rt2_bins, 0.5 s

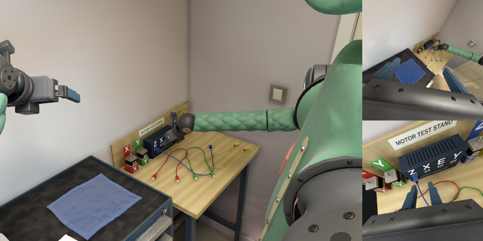R 705 -688 110, 60 -25 -76, -39 -92 -1, 28. L 697 -34 609, 23 -79 -56, -93 -35 11, 110. Base. Camera 174 443 887, 33 -82 -47, -93 -37 -1

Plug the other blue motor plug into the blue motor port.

0 73 71 167 133 135 84 189 128 128 128 128 128 128 0 128 128 128
